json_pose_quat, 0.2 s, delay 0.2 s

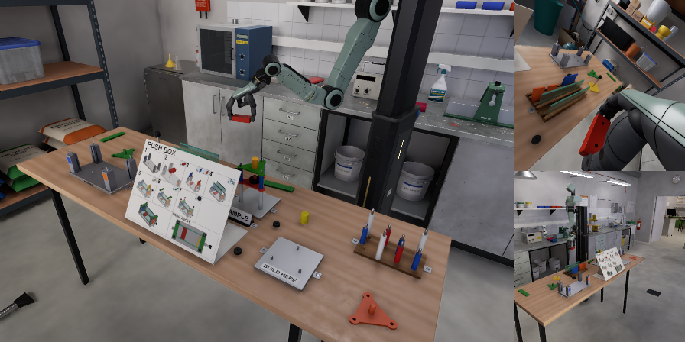R 373 484 227, 0 -1 -100, 88 47 0, 78, tips 20 8 149, 30 106 150, 8 105 150, -14 51 68. Base. Camera -634 1436 734, 60 -63 -49, -72 -70 2
{"arm": {"position": [0.373, 0.484, 0.227], "rotation": [0.002, 0.516, 0.857, -0.003], "gripper": 0.078, "thumb": [0.020, 0.008, 0.149], "index": [0.030, 0.106, 0.150], "middle": [0.008, 0.105, 0.150], "ring": [-0.014, 0.051, 0.068]}, "base": [0.000, 0.000, 0.000]}

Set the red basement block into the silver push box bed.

{"arm": {"position": [0.372, 0.484, 0.227], "gripper": 0.063, "thumb": [0.021, 0.027, 0.148], "index": [0.030, 0.096, 0.150], "middle": [0.008, 0.094, 0.149]}, "base": [0.066, 0.002, 0.064]}
